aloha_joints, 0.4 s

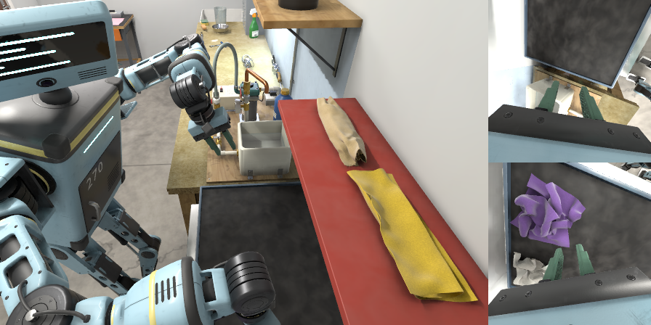R joints 104 46 -79 66 -97 96 -21, 594 -399 101, 6 -1 -100, -65 76 -5, 26. L joints 127 20 -92 104 87 -92 2, 476 51 213, 41 6 -91, -90 -14 -42, 40. Torso joints 485. Base. Camera 590 -599 746, -6 74 -67, 100 9 0
[2.223, 0.356, -1.599, 1.824, 1.518, -1.604, 0.034, 0.37, 1.810, 0.798, -1.376, 1.148, -1.696, 1.668, -0.373, 0.23, 0.485, 0.000, 0.000, 0.000]

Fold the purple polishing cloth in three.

[2.223, 0.356, -1.599, 1.824, 1.518, -1.604, 0.034, 0.37, 1.787, 0.755, -1.378, 1.051, -1.708, 1.662, -0.130, 0.23, 0.485, 0.000, 0.000, 0.000]
